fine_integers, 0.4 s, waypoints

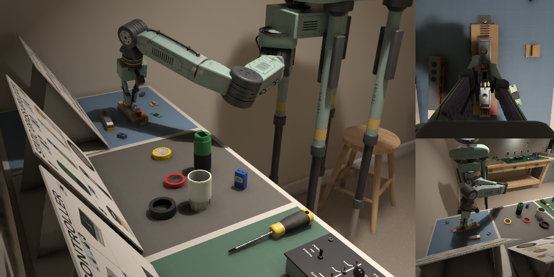R 736 -63 907, 5 -34 -94, -99 -14 0, 11. Camera 939 1224 1404, -31 -83 -45, -94 35 0
73570,-6289,90749,21803,-18943,3920,1086

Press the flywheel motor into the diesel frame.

73579,-6285,91059,21807,-18931,3858,19
